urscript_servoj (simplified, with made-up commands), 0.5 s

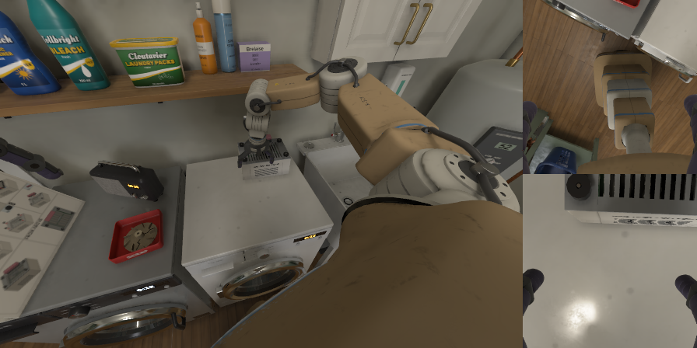R joints 102 47 -116 83 -68 -4 -110, 482 -436 169, 22 -14 -96, -55 -83 -1, 118, tips 0 -67 146, 0 67 146. L joints 156 -10 -146 73 -34 80 -89, 399 96 486, 0 0 -100, 0 -100 0, 126, tips 0 75 146, 0 -74 147. Torso joints 623. Base. Head -45 44. Camera 75 -61 646, 51 -51 -70, -71 -71 0
right: servoj([1.7805, 0.8170, -2.0283, 1.4506, -1.1829, -0.0760, -1.9214])
right: rq_move(17)
right: set_thumb([0.000, -0.067, 0.146])
right: set_index([0.000, 0.067, 0.146])
left: servoj([2.7204, -0.1775, -2.5542, 1.2669, -0.5852, 1.3967, -1.5452])
left: rq_move(0)
left: set_thumb([0.000, 0.075, 0.146])
left: set_index([0.000, -0.074, 0.147])
set_torso([0.623])
set_base([0.000, 0.000, 0.0000])
set_head([-0.7841, 0.7687])

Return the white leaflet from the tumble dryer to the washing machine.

right: servoj([2.0024, 0.5242, -2.1067, 1.3920, -1.3023, 0.2538, -1.7256])
left: servoj([2.7223, -0.1804, -2.5550, 1.2614, -0.5853, 1.4027, -1.5452])
set_torso([0.621])
set_base([0.000, 0.000, -0.0001])
